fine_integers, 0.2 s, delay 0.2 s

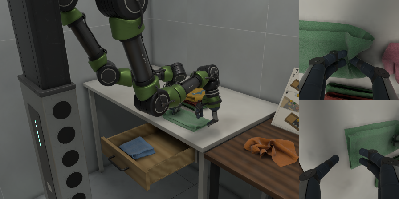R 537 -143 838, 5 39 -92, -1 92 39, 43, tips 0 -31 146, 12 30 147, -12 30 147. L 540 83 802, 4 -9 -99, -1 100 -9, 4, tips 0 9 142, 12 -12 145, -12 -12 145. Base. Camera -414 -1013 1479, 55 74 -38, 79 -61 -5
53712,-14302,83772,55,30292,6098,4347,0,-3093,14576,1152,2965,14675,-1152,2964,14697,54019,8349,80219,-127,30949,-1430,399,0,920,14213,1151,-1191,14484,-1152,-1187,14498,0,0,0

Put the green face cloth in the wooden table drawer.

53714,-14269,83782,58,30285,6083,4378,0,-3112,14576,1152,2920,14674,-1152,2919,14695,53922,8758,80897,-233,30398,-6225,0,0,-646,13435,1152,292,13867,-1151,309,13886,11,1,0
